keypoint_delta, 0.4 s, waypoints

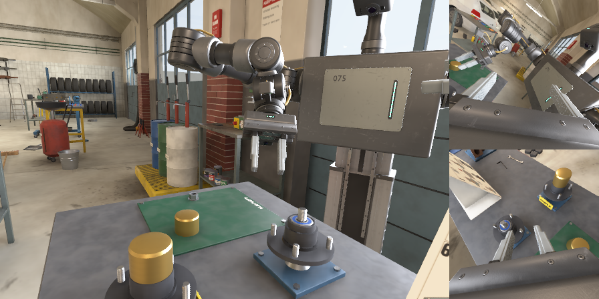R 90 140 498, -9 72 -69, -100 -7 6, 41. L 387 -43 477, -60 7 80, 73 -38 57, 110. Base. Camera 314, 1 21 98, 100 -3 0

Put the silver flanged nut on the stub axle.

R421491555479545559473539579 L499499501501501500501501500 B500500500
